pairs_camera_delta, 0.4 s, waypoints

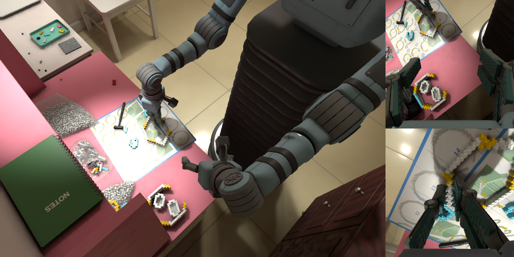R -134 -47 938, -3 47 88, -33 83 -45, 13. L 29 84 652, -24 -13 96, 97 2 24, 89. Camera 834, 2 -47 -88

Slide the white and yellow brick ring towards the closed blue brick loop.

R: position x=+10 y=+12 z=+0 rotation rx=-0.1 ry=+0.4 rz=-0.2 grip=+17 | L: position x=+0 y=+0 z=+0
